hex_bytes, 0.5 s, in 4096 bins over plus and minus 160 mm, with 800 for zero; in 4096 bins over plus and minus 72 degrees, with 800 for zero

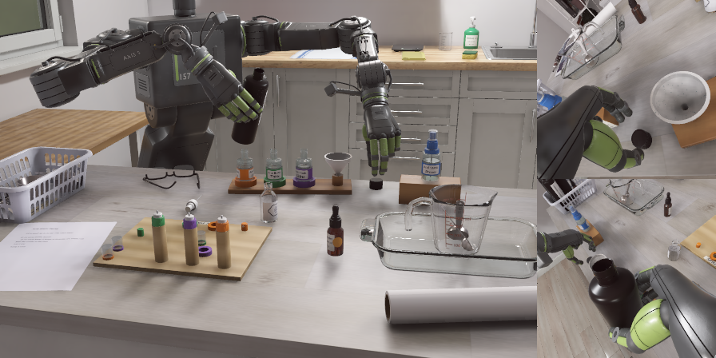R -51 312 1458, 53 66 53, 41 34 -84, 48, tips 16 16 124, 22 79 125, 4 80 126, -13 76 122, -28 72 109. L 237 455 1406, 2 100 -1, -7 1 100, 49, tips 15 -16 125, 23 -80 126, 6 -78 126, -10 -40 66, -21 -39 59. Base. Camera 512, -1 32 95, 100 3 0

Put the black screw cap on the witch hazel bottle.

9A47778D96C2884682A638008008008008008008008008008008008008008008007D27FD87D7F481B7DA8C88017EA7F580080A7F380C8167FE7F38018047FE800811800800800
